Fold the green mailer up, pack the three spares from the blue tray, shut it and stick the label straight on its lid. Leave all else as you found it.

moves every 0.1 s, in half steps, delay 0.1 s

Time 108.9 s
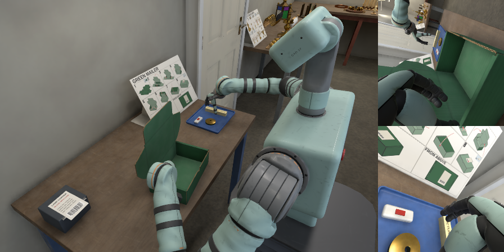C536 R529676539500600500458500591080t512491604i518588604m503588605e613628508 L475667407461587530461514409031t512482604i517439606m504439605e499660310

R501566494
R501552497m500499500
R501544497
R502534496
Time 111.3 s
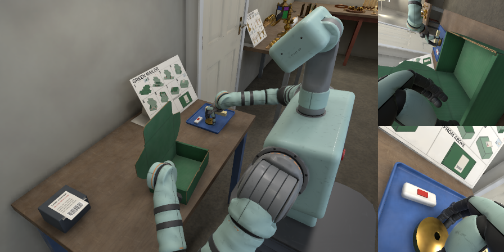C536 R529695538500600500458500591052t513506605i518572605m503571605e611637503 L475667407461587530461514409031t512482604i517439606m504439605e499660310

hold
Rt500514499i500491500
hold
hold
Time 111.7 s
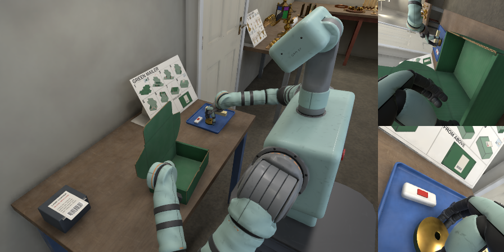C536 R529695538500600500458500591051t513507605i518571605m503570605e611637503 L475667407461587530461514409031t512482604i517439606m504439605e499660310

hold
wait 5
R502488499
R502472499
R501454497
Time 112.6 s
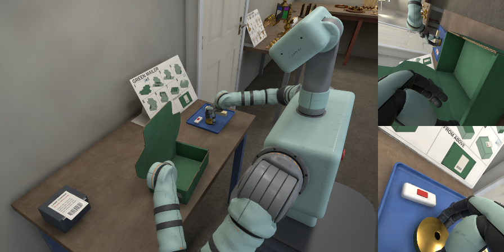C536 R529695538500600500458500591051t513507605i518571605m503570605e612637503 L475667407461587530461514409031t512482604i517439606m504439605e499660310

R501440497
R502432499
R499430498
R499444498
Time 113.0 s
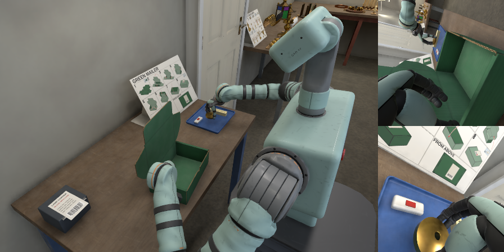C536 R529683538500600500458500591051t513507605i518571605m503570605e613632506 L475667407460587530461514409031t512482604i517439606m504439605e499660310

R502472499500502500500
hold
hold
R492494474500492500500
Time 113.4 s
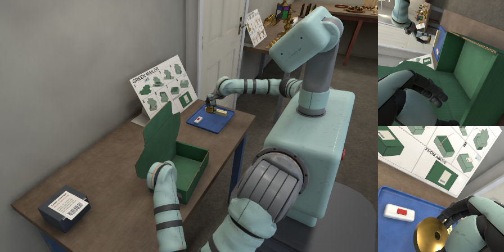C536 R529676538500600500458500591051t513507605i518571605m503570605e613629507 L475667407461587530461514409031t512482604i517439606m504439605e499660310

R484490446500486500500e497498502
R476486423500480500500
R470484407500476500500
R469484401500474500500
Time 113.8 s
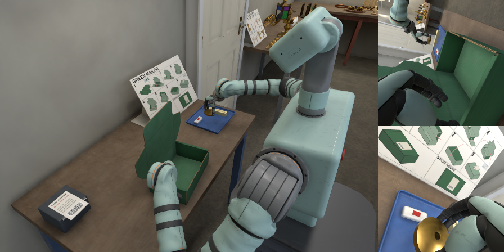C536 R525675528500600500450500587051t513507605i518571605m503570605e612629507 L475667407460587530461514409031t512482604i517439606m504439605e499660310

R469484401500472500500
R469482401498472501500
R470484403498474501500
R470486403500474500500
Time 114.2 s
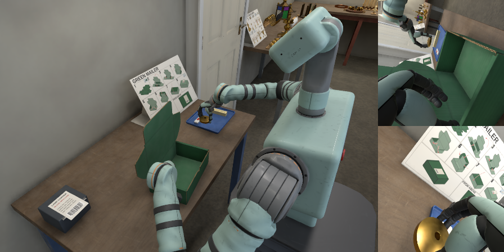C536 R518672507500600501433499575051t513507605i518571605m503570605e607633506 L475667407460587530461514409031t512482604i517439606m504439605e499660310

R469486401499474498500
R469490401497476499500
R469494401498478501500
R469498401500478500500
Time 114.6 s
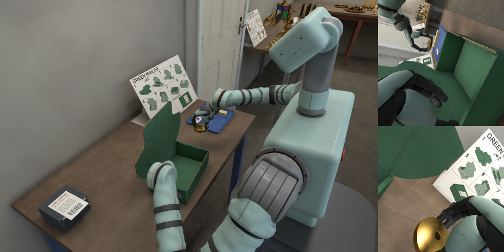C536 R511670485500600500420500561051t513507605i518571605m503570605e596638504 L475667407460587530461514409031t512482604i517439606m504439605e499660310

R468500404500478500500
R468502404498480501500
R471506409498480501500
R478522430500484500500
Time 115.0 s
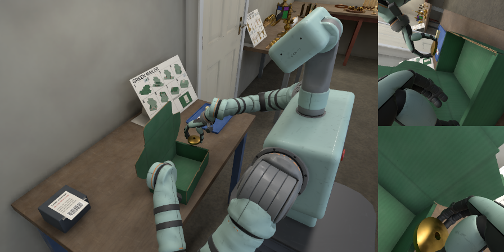C536 R504671464500600500412500547051t513507605i518571605m503570605e583643497 L475667407461587530461514409031t512482604i517439606m504439605e499660310

R488542456500490500500
R496560479e505520485
R501570494e515518490
R503566501
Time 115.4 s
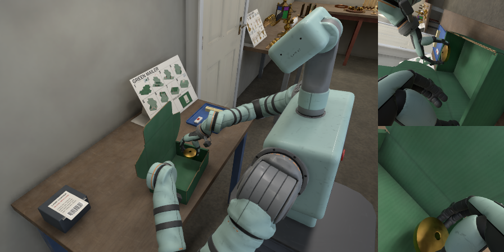C536 R500680453500600501408500539051t513507605i518571605m503570605e578648491 L475667407461587530461514409031t512482604i517439606m504439605e499660310

R503554501
R503542501
R502530499
R502516499
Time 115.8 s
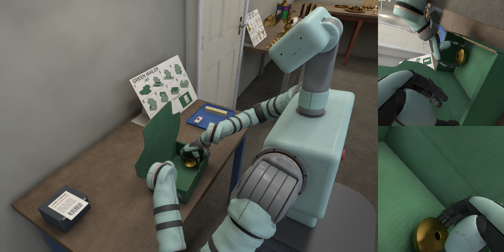C536 R500693453500600500408500539051t513507605i518571605m503570605e581652489 L475667407461587530461514409031t512482604i517439606m504439605e499660310

Rt499514498m501494499
hold
hold
hold
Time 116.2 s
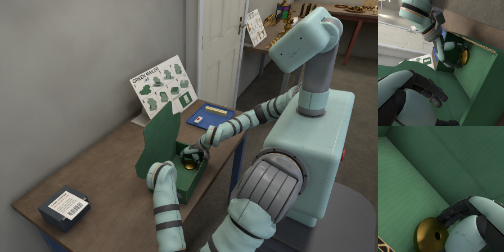C536 R500696453500600500408500540051t512507604i518571605m503570605e582653489 L475667407461587530461514409031t512482604i517439606m504439605e499660310

hold
Rt501514499
R504496499
hold
R503498501
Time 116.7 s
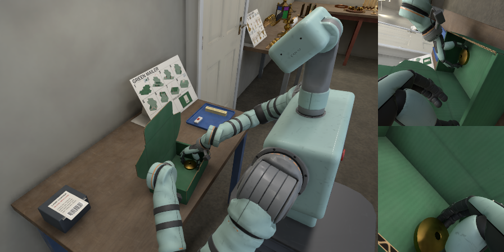C536 R500695453500600500408500540051t511507604i518571606m504570605e582653489 L475667407461587530461514409031t512482604i517439606m504439605e499660310

Rt502514499
hold
Rt501507500i499496500m500497500
Rt499500500i500499500m500500501
R502496499t499499500i500501500m500501500
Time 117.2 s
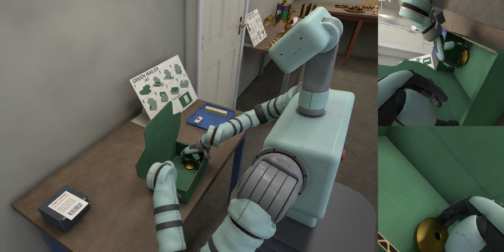C536 R500696453500600500408500540052t512507604i518571606m504570605e582653489 L475667407461587530461514409031t512482604i517439606m504439605e499660310

Rt499499500i500502500m500502500
Rt500499500i500503500m500503499
Rt500498500i500503500m500503500
Rt500492500i500508500m500508500
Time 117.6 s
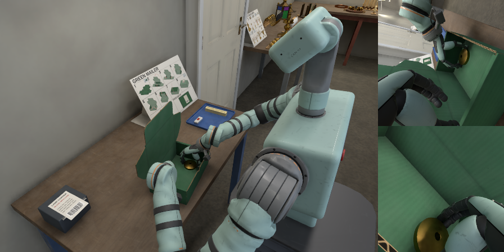C536 R500695453500600500408500540056t511504604i518573606m503573605e582653489 L475667407461587530461514409031t512482604i517439606m504439605e499660310

Rt501493500
hold
hold
Rm500501500
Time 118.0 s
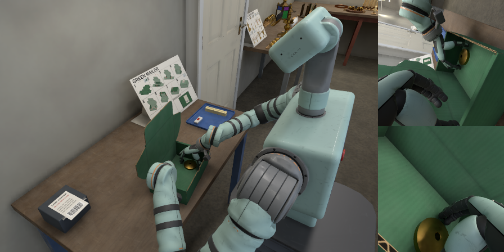C536 R500695453500600500408500540071t512497604i518581606m503580605e582653489 L475667407461587530461514409031t512482604i517439606m504439605e499660310

hold
R502484499
R502462499
R503438501e487482513
R503418501e479474516
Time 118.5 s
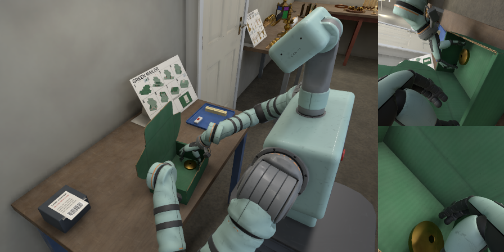C536 R500690453500600500408500539071t512497604i518581606m503581605e582652489 L475667407461587530461514409031t512482604i517439606m504439605e499660310

R504414507500502500500
R507422517500508500500
R514444539500518500500
R525472567500528500500
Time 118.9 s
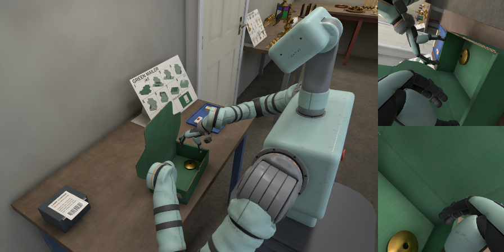C536 R501673456500600500410500543071t512497604i518581606m503581605e578647493 L475667407461587531461514409031t512482604i517439606m504439605e499660310

R533492586500536500500
R535500594500542500500
R538502597502542499500
R536504598502542499500e543482522
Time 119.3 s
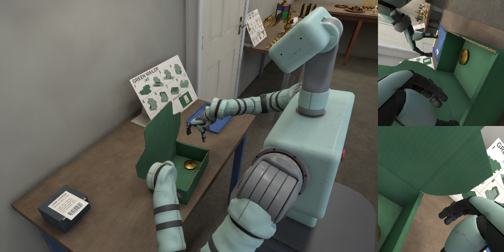C536 R508672475500600499426500567071t512497604i518581606m503581605e587645497 L475667407461587531461514409031t512482604i517439606m504439605e499660310

R535504597502542499500
R535502597502542499500
R536502596500542500500
R536502596501542502500
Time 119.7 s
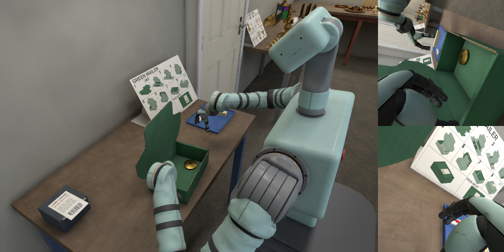C536 R515673497500600500450500587071t512497604i518581606m503581605e596641501 L475667407461587531461514409031t512482604i517439606m504439605e499660310

R535502597503542501500
R535502597502542499500
R536502596502542499500
R535502594502542499500
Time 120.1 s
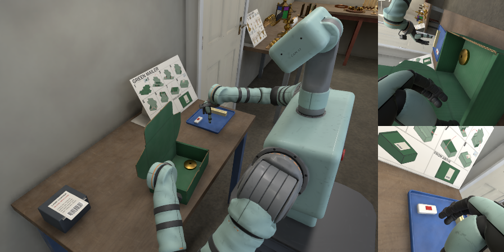C536 R523674518500600500480500598071t512497604i518581606m503581605e602638503 L475667407461587530461514409031t512482604i517439606m504439605e499660310

R534500595502542499500
R534500595501542502500e494484509
R535502597501542502500e488482508
R535502597502542499500e478486507
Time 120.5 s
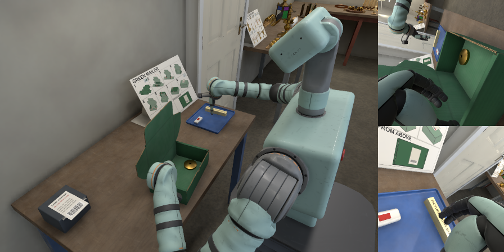C536 R530675540499600499512501599071t512497604i518581606m503581605e603635505 L475667407461587530461514409031t512482604i517439606m504439605e499660310

R534500595502542499500
R534500595503542501500
R526498572503532501500
R513498530502514499500
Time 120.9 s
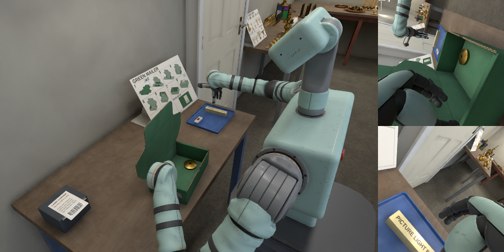C536 R538676561500600499543501590071t512497604i518581606m503581605e597632506 L475667407460587530461514409031t512482604i517439606m504439605e499660310

R503498505
R501496497
hold
hold
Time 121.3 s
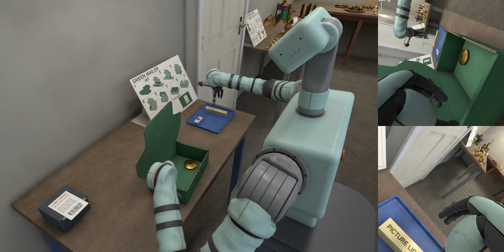C536 R539676563500600500546500589071t512497604i518581606m503581605e595631507 L475667407460587530461514409031t512482604i517439606m504439605e499660310

hold
R498496497
hold
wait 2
R502532496500502500500t500506501i500496500m500495500
